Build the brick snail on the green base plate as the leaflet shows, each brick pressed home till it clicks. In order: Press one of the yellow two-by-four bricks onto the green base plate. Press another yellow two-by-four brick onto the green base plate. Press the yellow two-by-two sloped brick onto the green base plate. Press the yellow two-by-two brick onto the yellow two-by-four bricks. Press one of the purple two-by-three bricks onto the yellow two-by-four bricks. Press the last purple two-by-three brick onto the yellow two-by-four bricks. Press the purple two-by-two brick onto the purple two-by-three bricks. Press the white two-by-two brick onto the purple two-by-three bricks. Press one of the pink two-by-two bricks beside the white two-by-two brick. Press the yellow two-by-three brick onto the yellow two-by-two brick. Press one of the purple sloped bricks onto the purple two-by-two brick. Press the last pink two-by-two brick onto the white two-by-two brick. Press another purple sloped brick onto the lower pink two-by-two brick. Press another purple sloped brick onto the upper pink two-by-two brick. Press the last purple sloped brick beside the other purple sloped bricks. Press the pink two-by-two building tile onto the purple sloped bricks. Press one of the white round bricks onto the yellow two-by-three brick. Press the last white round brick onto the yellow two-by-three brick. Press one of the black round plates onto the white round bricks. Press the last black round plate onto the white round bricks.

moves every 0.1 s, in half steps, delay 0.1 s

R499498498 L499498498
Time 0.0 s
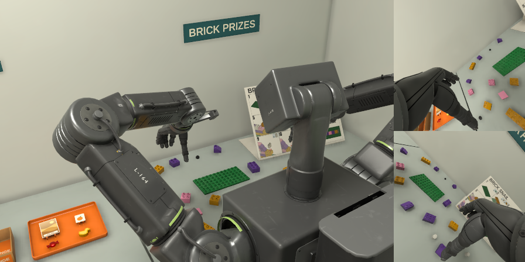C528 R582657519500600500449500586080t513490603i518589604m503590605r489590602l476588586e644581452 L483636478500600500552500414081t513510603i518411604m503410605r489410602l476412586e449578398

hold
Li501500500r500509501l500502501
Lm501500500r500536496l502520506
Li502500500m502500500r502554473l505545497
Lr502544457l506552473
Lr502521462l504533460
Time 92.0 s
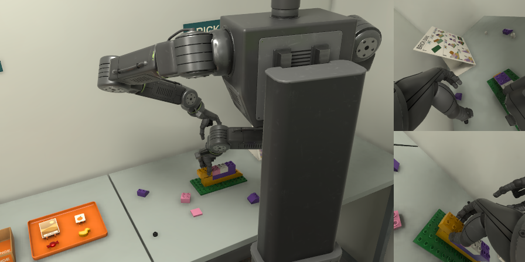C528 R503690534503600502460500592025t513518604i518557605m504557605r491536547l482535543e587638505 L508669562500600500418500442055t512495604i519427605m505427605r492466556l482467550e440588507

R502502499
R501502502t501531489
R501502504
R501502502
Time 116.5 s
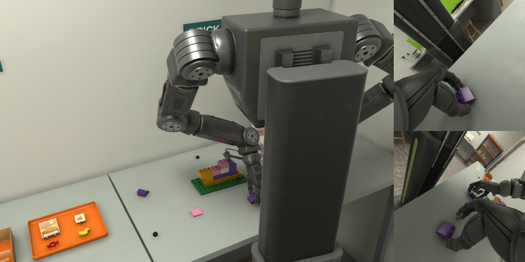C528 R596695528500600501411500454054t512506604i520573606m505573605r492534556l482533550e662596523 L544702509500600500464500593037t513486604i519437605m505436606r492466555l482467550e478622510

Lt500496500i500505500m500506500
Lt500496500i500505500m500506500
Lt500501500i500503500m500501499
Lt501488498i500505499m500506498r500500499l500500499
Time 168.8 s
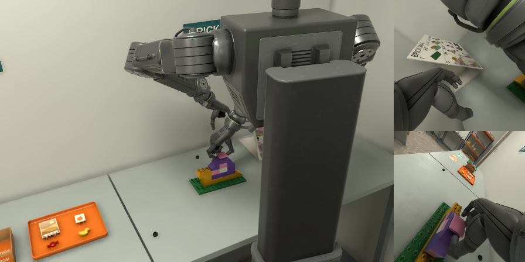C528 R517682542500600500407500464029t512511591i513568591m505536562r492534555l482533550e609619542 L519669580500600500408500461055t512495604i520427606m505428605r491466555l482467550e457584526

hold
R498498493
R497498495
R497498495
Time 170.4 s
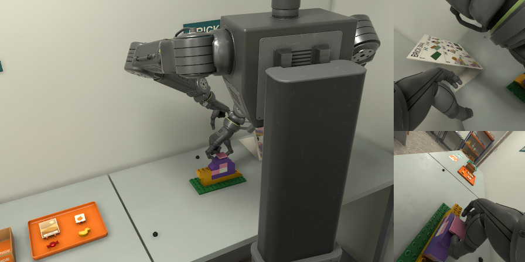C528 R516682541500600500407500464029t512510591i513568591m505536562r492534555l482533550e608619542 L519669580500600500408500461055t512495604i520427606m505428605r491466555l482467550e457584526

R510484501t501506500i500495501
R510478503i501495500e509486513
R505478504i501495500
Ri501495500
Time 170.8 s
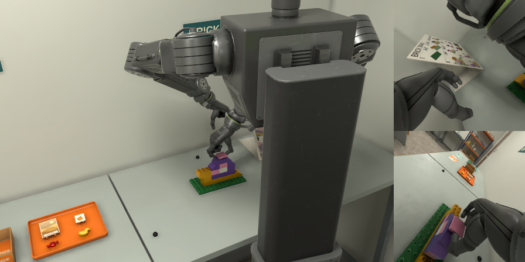C528 R517680541500600500407500464022t513515591i513564592m505536562r492534555l482533550e609619543 L519669580500600500408500461055t512495604i520427606m505428605r491466555l482467550e457584526

Rt500501500i500495500
R499498498t500496500i501495500
R499500498i501495500
Ri501495500
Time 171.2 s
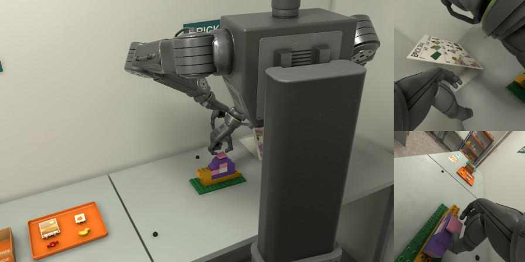C528 R517678542500600500407500464018t513516591i514558592m505536562r492534555l482533550e609617544 L519669580500600500408500461055t512495604i520427606m505428605r491466555l482467550e457584526

R501502498i500495500
Ri500495500
Ri500495500
R501502498i501495500
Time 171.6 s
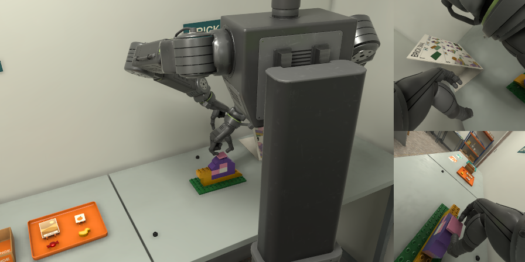C528 R517679542500600500407500464018t513513591i515552592m505536562r492534555l482533550e609618544 L519669580500600500408500461055t512495604i520427606m505428605r491466555l482467550e457584526

R501504498i501495500
R501510498i501495500
R502514499i500495500
R502516499t500501500i499500500
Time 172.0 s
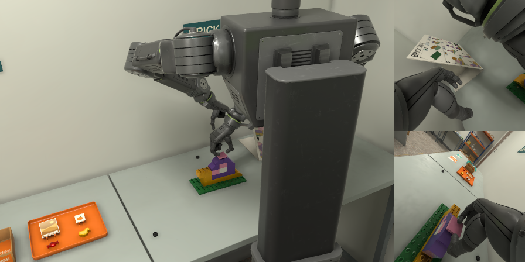C528 R516679542500600500407500464015t513513591i516545591m505536562r492534555l482533550e608618544 L519669580500600500408500461055t512495604i520427606m505428605r491466555l482467550e457584526

R502518499t500505499i500499499m500500499
Rt500508499i500497499m500500497r500500498l500500498
Rt501510498i501495499l501500498
R503510497m500500497r500500497
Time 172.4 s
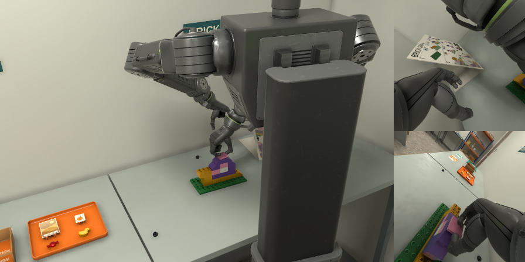C528 R517681542500600500407500464010t513516591i517542588m505536561r492534554l482533549e608618543 L519669580500600501408500461055t512495604i520427606m505428605r491466555l482467550e457584526

R501510496t501508497i501496500m500500497l501500498
Rt500507497i500496501r500500498
Rt500508497i500496501m500500497r499500498l500500498
hold
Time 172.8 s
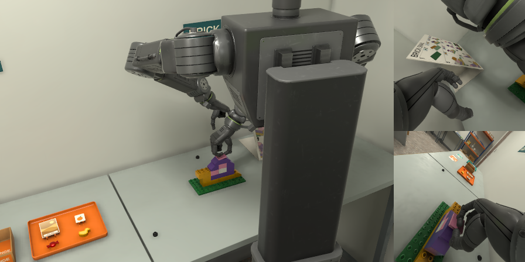C528 R517681542500600500407500464001t515523590i517536585m505536557r492534552l483533547e608618543 L519669580500600500408500461055t512495604i520427606m505428605r491466555l482467550e457584526

Rt501508497i501497501m500500497r500500498l500500498
hold
R501510498t501508496m500501498r500501498l500501498
R501514498t501509495
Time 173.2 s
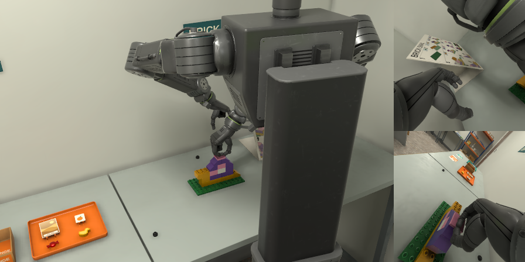C528 R517681542500600500407500464000t515525591i518534586m505536554r492534550l482533545e608618543 L519669580500600500408500461055t512495604i520427606m505428605r491466555l482467550e457584526

hold
R501514498
Rm500501499r500501499l500501499
hold
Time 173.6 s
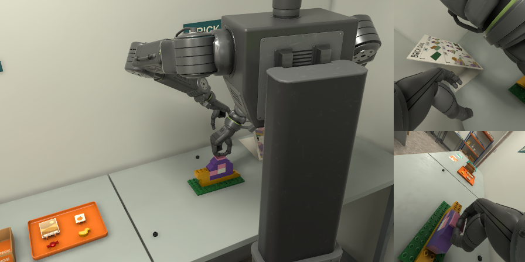C528 R517681542499600500407499464000t515525592i518534586m505538552r492535548l482535543e608618543 L520669580500600501408500461055t512495604i520427606m505428605r491466555l482467550e457584526

R501514498
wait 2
Lt501502500i499497500m500504499
Lt501506500i497492500m499518492
Lt500512500i494487499m499530477
Lt500514499i494487498m500530467
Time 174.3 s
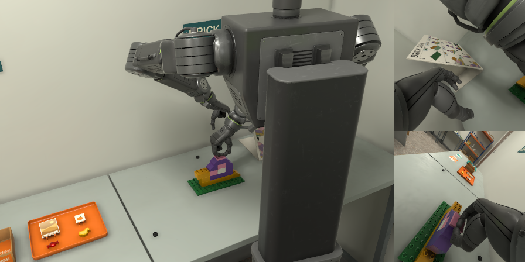C528 R517681542499600500407499464000t515525592i518534586m505538552r492535548l482535543e608618543 L520669580500600501408500461055t513498605i518422606m505439600r491466555l482467550e457584526

Li497492498m500518469
Li498496499m501507480
Li498499500m501501492
Lm500500496
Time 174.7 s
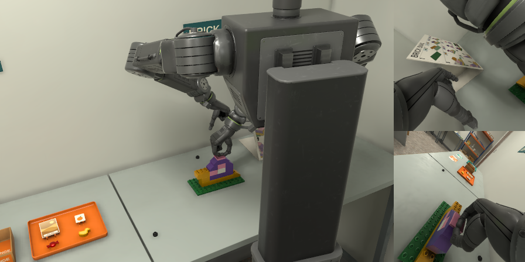C528 R517681542499600500407499464000t515525592i518534586m505538552r492535548l482535543e608618543 L520668580500600501408500461060t513510603i514411604m505464565r491466555l482467550e457584526

R501512498r500501499 Lt500498501i499508502m500500498
R501504498t500505497i499506504m500499502r500500501l500500501 Lt500493501i500511497
R501492498t499496499i497520506m500499503r500498503l501499505 Lt500490498i500511494
R501484498t499489499i496526506m500499508r500497506l500499504 Lt500489494i500511487
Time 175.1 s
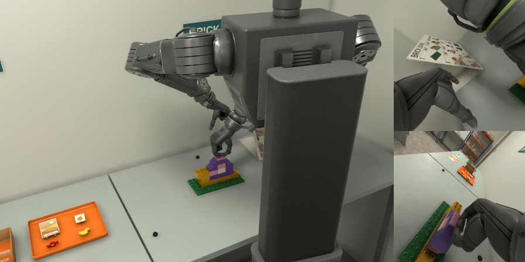C528 R517681542500600500407500464000t515526591i518536586m505538553r492536548l482535543e608618543 L519669580500600500408500461052t512507604i513421604m505464563r491466555l482467550e457584526

R503474497t499488501i496529504m500499505r500499506l500499505 Li500510489
R513464498t499491501i496523501m500500505 Li501509493
R532456499t499497500i498509500m500500504r500501503l501499502 Li500503498
R565472505500502500500i500501500m500500503l500500501 Lt499504491i500502500
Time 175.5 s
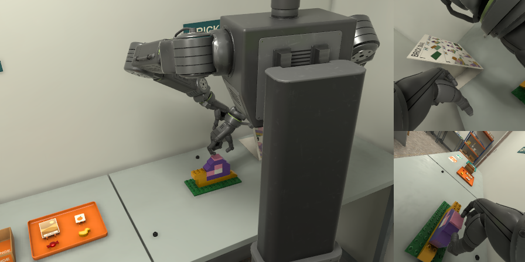C528 R517677542500600500407500464025t513514591i513568591m505537560r492534554l482533549e610617544 L519669580500600500408500460031t513492607i513433592m505464563r491466555l482467550e457584526

R598494508i501496500l500500501 Lt499499488i500501500
R620518511500504500500i500497500 Lt500492491
R630528512500504500500 L506500495t500496500i501505499m500500499
R633532510500504500500 L520508481t500501500i500501500m500500499
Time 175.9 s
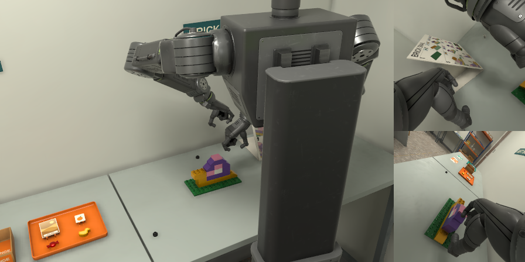C528 R536677544500600501406500466024t513514591i513565591m505537562r492534555l482533550e627613542 L519669580500600500408500460027t513489593i513436591m505464562r491466555l482467550e457584526

R633532510498506499500 L538516463t500498498i500499500m500499500
R632532512498506499500 L563528442499498502500t500499496m500500501
R634532513500506500500 L581536426e547488531
R634534513501506498500 L595542413t500498499i500501500e543522517
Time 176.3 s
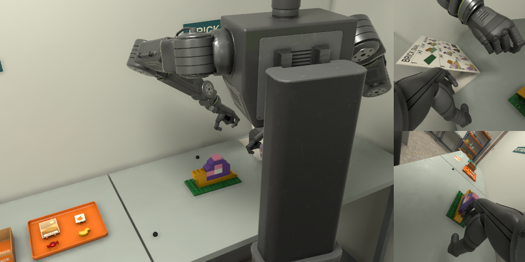C528 R555681546500600500405500468024t513514591i513565591m505537562r492534555l482533550e640610537 L526672575499600500408499460027t513489591i513435591m505463563r491466555l482467550e459583527

R634534513501506498500 L600544409i499500500e526572489
R632534512499508498500 L601544407i499500500
R630532512500508500500 L598544410501498498500i500499500
R630532512 L598544410
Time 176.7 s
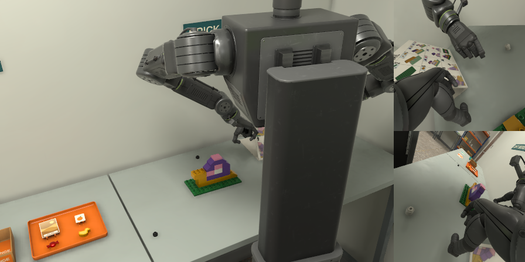C528 R577687549500600500404500472024t513514591i513565591m505537562r492534555l482533550e652603531 L543679560499600499408498460025t513487591i513435591m505464563r491466555l482467550e465590528

R630532512500506500500 L598544410502496499500
R632534512501506498500 L600544409
R628532511 L598544410
R618530510501504498500e518488480 L600544409501498498500
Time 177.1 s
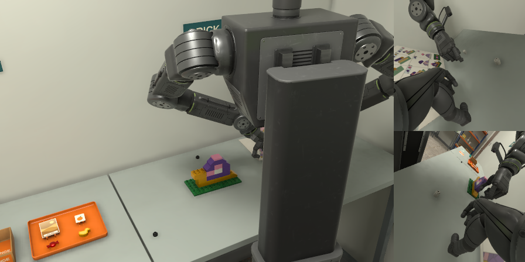C528 R599692551500600500403500476024t513514591i513565591m505537562r492534555l482533550e660598524 L559687546499600500409499459025t513487591i513434591m505464563r491466555l482467550e472608521

R602528509 L598544410
R579530507500502500500 L590542416
R555530504 L578540427e571550459
R531522501 L561538443e560536466
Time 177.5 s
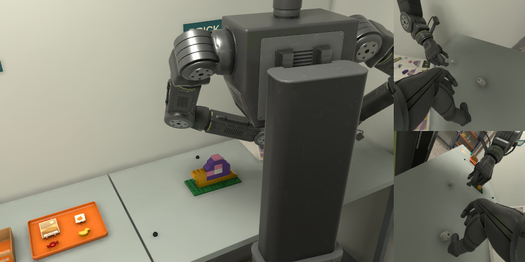C528 R615698553500600500403499477024t513514591i513565591m505537562r492534555l482533550e662597521 L575694532499600499409499458025t513487591i513434591m505464563r491466555l482467550e484621513

L542534458e548526473
L523524473e530516482
R499500498
L502504494
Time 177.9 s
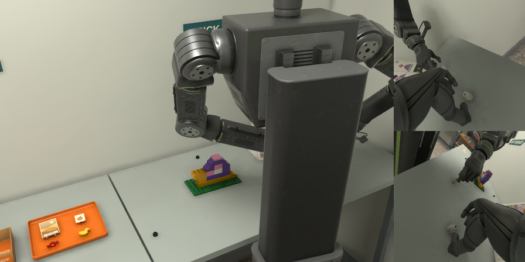C528 R618700553500600500403500477024t513514591i513565591m505537562r492534555l482533550e662599521 L583700525499600500409499458025t513487591i513434591m505464563r491466555l482467550e493626508

hold
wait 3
L498498499
R498498499 L496498499
hold
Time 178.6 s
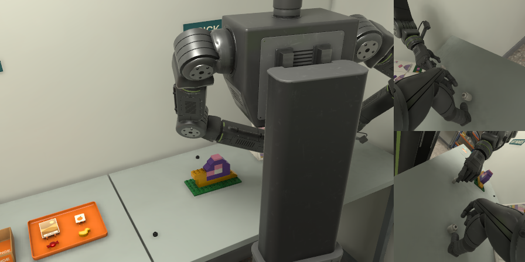C528 R618700553500600500403500477024t513514591i513565591m505537562r492534555l482533550e662599521 L583700525500600500409499458025t513487591i513434591m505464563r491466555l482467550e493627508

L496500499
hold
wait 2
L501506496t500498500i500503500
L502512494t501496500i501505500
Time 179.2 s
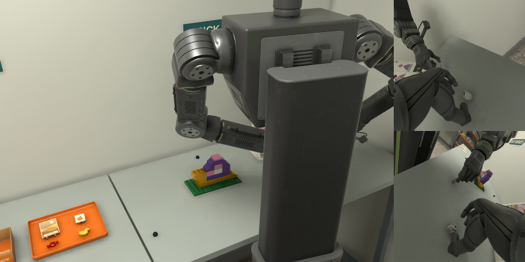C528 R618700553500600500403500477024t513514591i513565591m505537562r492534555l482533550e662599521 L582700525500600500409499458025t513487591i513434591m505464563r491466555l482467550e493627508

L502520494
L501522496i501505500
L501518496502500499500i500505500
L501514498t500498499i500505500
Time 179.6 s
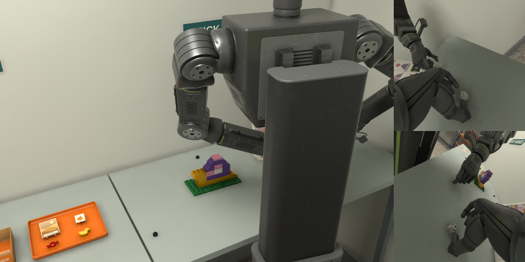C528 R618700553500600500403500477024t513514591i513565591m505537562r492534555l482533550e662599521 L583704525500600500409500458018t514483591i514441591m505464563r491466555l482467550e495628506

Lt500497499i500505500
Lt500496500i500505500
Lt500496500i500505500
Lt501496500i501505500
